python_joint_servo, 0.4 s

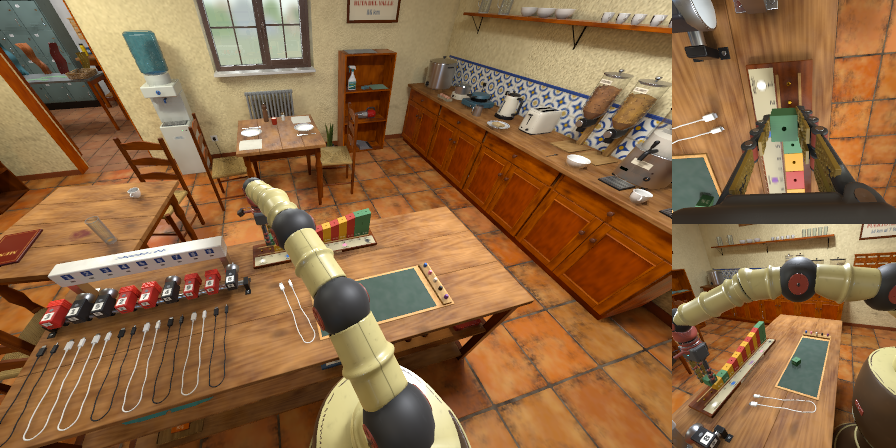R joints 6 61 12 38 -1 69 109, 852 -88 126, -1 -1 -100, 91 -42 -1, 39. Torso joints 250. Base. Camera 50 140 946, 57 -45 -69, -61 -79 1
arm.servo_j([0.105, 1.057, 0.206, 0.671, -0.011, 1.213, 1.903])
arm.gripper.move(0.039)
torso.move(0.250)
base.move(0.000, 0.000, 0.000)

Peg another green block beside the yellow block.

arm.servo_j([0.089, 1.177, 0.167, 0.574, -0.009, 1.214, 1.874])
arm.gripper.move(0.000)
